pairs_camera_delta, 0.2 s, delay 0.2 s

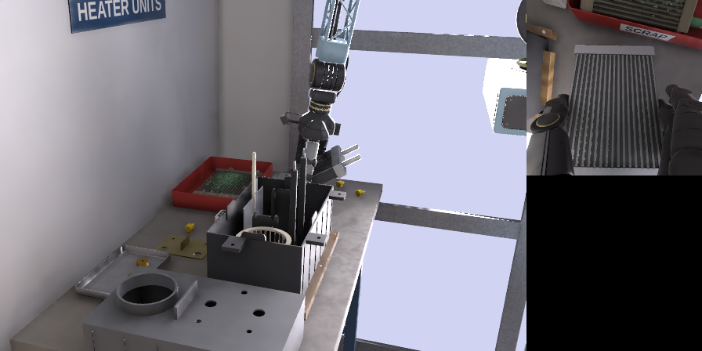R 126 -14 1576, -16 91 38, 12 -36 92, 146, tips 0 -88 178, 30 94 177, 0 82 180, -30 99 174. Base. Camera 651, 2 -94 -35

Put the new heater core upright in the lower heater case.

position x=-2 y=-11 z=-4 rotation rx=+0.0 ry=+0.2 rz=-6.9 grip=-15 thumb thumb_x=+0 thumb_y=+29 thumb_z=+8 index index_x=+0 index_y=+1 index_z=+0 middle middle_x=+0 middle_y=-47 middle_z=+5 ring ring_x=+0 ring_y=-4 ring_z=+2 | base forward=+0 left=+0 turn_left=+0.0
